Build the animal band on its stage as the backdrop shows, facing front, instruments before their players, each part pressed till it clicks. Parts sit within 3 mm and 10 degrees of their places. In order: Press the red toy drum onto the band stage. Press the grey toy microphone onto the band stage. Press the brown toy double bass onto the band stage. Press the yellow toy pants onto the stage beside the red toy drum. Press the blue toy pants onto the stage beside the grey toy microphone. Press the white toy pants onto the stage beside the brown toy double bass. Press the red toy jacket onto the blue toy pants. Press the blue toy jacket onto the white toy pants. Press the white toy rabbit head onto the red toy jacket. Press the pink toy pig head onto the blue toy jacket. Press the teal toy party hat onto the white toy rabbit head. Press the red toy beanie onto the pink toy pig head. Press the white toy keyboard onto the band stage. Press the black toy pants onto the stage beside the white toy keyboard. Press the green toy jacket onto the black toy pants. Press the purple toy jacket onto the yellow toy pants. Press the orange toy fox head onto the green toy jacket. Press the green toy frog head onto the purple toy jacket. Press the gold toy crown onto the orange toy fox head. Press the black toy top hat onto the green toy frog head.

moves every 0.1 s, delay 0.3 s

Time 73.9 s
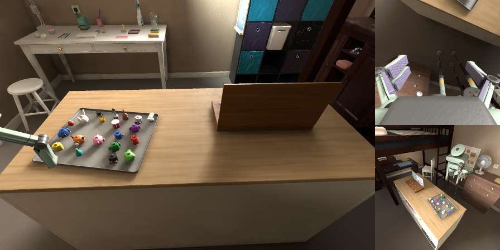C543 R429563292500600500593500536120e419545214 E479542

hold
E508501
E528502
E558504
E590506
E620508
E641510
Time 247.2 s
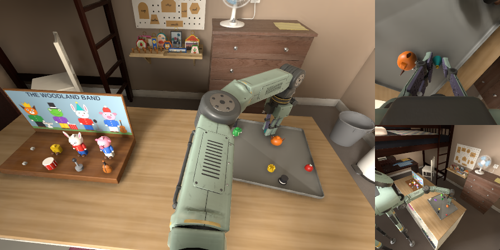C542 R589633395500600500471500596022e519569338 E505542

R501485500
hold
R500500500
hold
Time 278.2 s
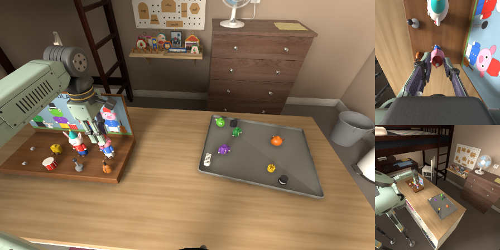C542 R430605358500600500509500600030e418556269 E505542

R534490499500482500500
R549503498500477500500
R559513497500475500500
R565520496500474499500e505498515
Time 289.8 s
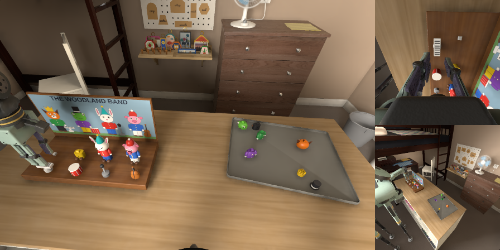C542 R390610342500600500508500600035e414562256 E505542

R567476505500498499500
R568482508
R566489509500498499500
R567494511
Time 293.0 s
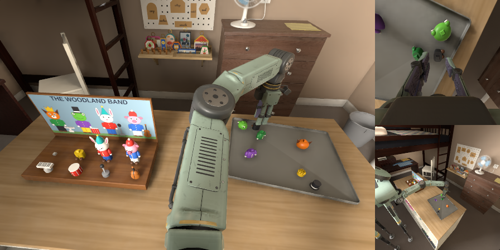C542 R579623401500600500490500600038e515565338 E505542

R500500500
hold
R500504500
R500512500
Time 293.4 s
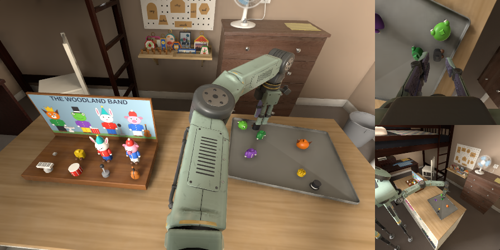C542 R579623401500600500490500599038e515565338 E505542

R500518500
R500520500
R500516500500500500474
R500509500
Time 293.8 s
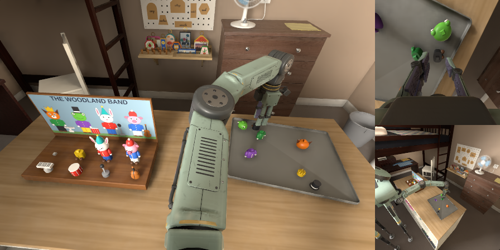C542 R579625401500600500490500599038e515566338 E505542

R500503500
R500501500
hold
hold
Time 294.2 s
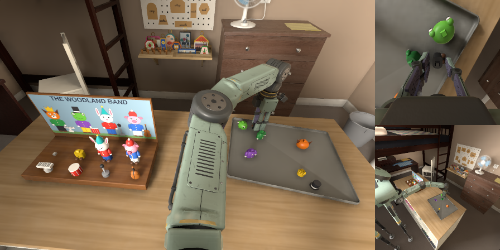C542 R579631401500600500490500599034e514569338 E505542

R500500500
R500498500
R500494500
R500485500
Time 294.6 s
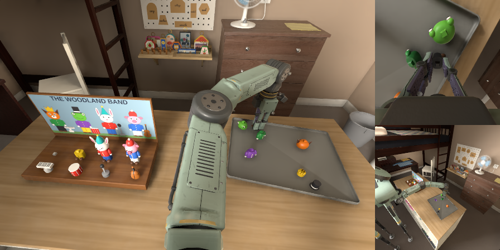C542 R579631401500600500490500599022e514569338 E505542

R500477500
R500474500
R500479500
R500488500
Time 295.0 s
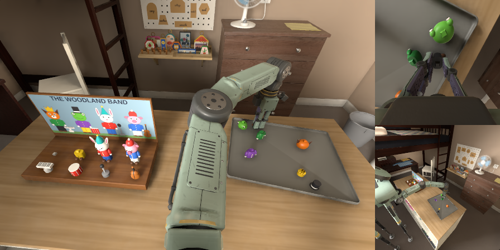C542 R579629401500600500490500599022e514567338 E505542

hold
hold
R494498497500496500500
R486494493500491500500
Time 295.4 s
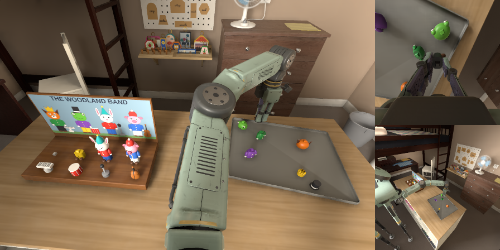C542 R579620401500600500490500599022e515563337 E505542

R472491486500484499500
R460491479500479499500
R449492474499476500500
R442493470499474500500
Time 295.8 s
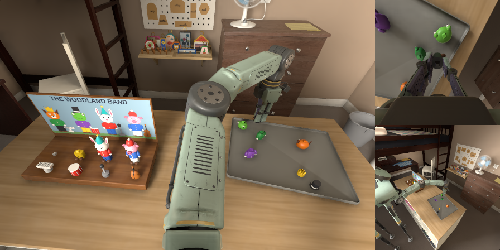C542 R576619400499600500483500599022e511562338 E505542

R439493469498474500500
R438491469498474500500
R438490469498474500500
R438489470499474500500e442495467
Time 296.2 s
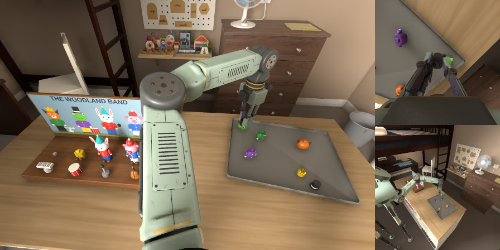C542 R556616390500600501452499588022e484555334 E505542

R438486472499475500500e447497464
R437484473499475501500e449500461
R438481473499475501500e454502459
R438480474499474500500e459497455
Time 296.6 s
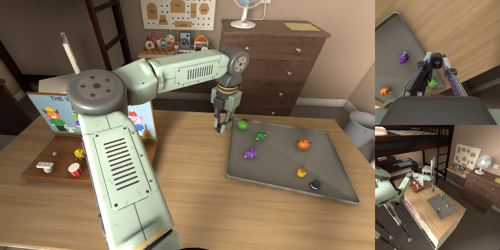C542 R533612378501600501426500567022e458549322 E505542

R436478475499474500500e464490449
R437477476499475500500e471488449
R436478476499475501500e475490448
R435479477499474501500e479491448
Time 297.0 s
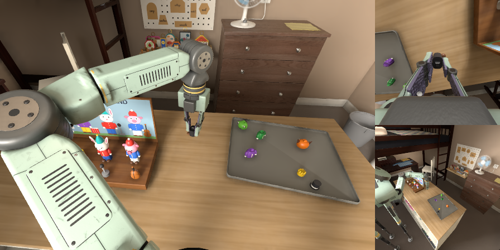C542 R503604365500600501405500530022e437549303 E505542

R434483478499474500500e484493450
R435487481499475500500
R433491482499474500500
R433494484500474501500
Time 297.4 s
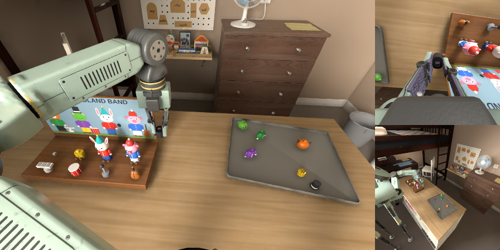C542 R476595355500600501400500493022e425545281 E505542

R432500486500474501500
R433505489500475501500
R433511492500475500500
R433517496500475501500
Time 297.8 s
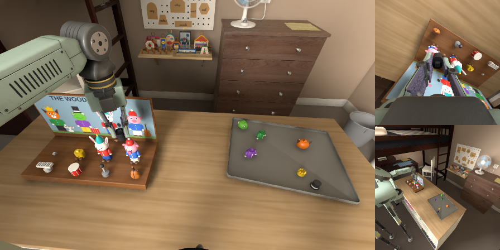C542 R448590347501600500410501457022e421543262 E505542

R433524502500475501500
R434529508500475501500
R436533516500476501500
R439536522500476501500
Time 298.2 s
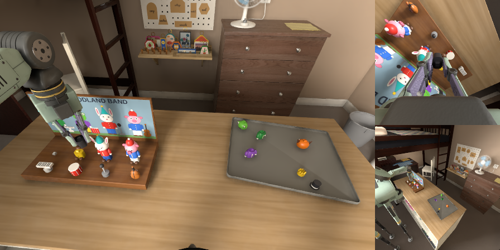C542 R419594344501600500432500426022e419546254 E505542

R448538528500475502500
R459537530500476502500
R475529524501483502500
R487520516501490502500
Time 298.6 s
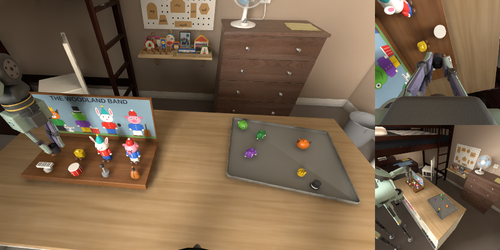C542 R392608349502600499463500407022e417554263 E505542

R495510509501495502500
hold
R501500502500500500500
hold
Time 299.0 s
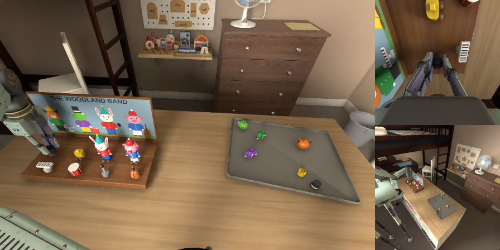C542 R379620358500600499489500401022e419562277 E505542

hold
hold
R500500500
R500502500
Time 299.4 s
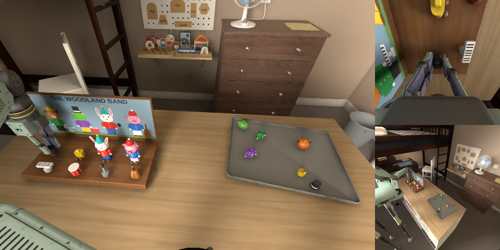C542 R379621359500600500491500400022e419563279 E505542

R500505500
R500507500
R500508500
R500509500
R500509500
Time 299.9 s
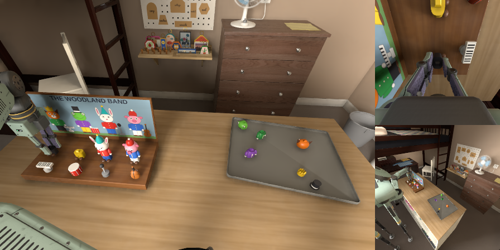C542 R379622359500600500491500400022e419563278 E505542

R500509500
hold
R501507500
R501502500
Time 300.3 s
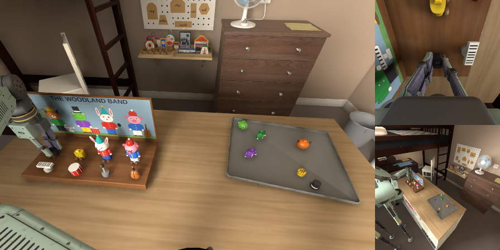C542 R378624360500600500491500400022e418564279 E505542

R501499500
hold
hold
R501499500500500500510
R501499500500500500505
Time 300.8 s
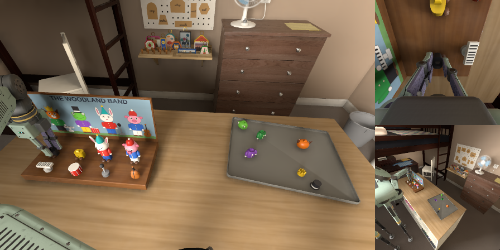C542 R379624359500600500491500400022e418564278 E505542

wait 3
R500499500
hold
hold
R501491500500500500510
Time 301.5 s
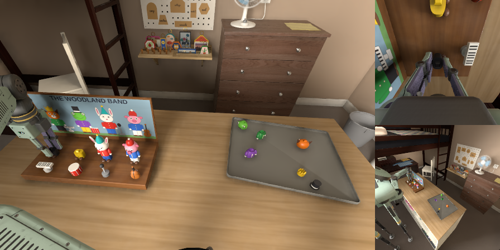C542 R379624359500600500491500400027e418564278 E505542

R502476500500501500500
R508465498500505500500
R519461496500511500500
R534462494500517500505
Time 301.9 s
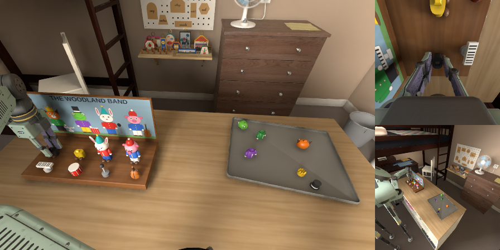C542 R379624359500600500491500400027e419563278 E505542

R549464492500520499500
R560466491500522499500
R566468491500523499500
R568474493499524499500e503485487
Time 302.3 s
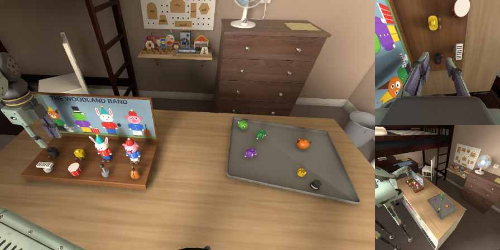C542 R387607358499600500476500403040e419555274 E505542

R568480495499524499500e503490494
R568488497499523499500e503493500
R569494498499523499500
R569499500500523499500
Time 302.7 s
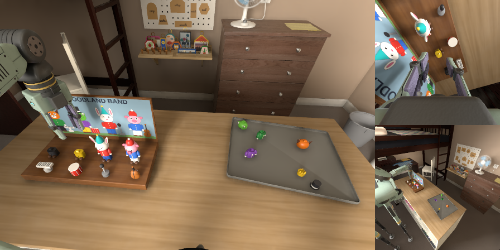C542 R414594354499600500445500416042e420546265 E505542

R569502503500524499500
R567505504500523499500
R569507506499523499500
R569509508499523499500
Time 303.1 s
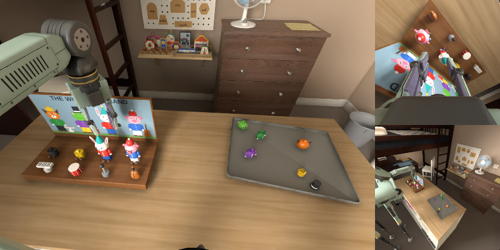C542 R443590353499600500420499440042e422543266 E505542

R567510509500523499500
R567515510500523499500
R567519512500523499500
R567523514500523499500
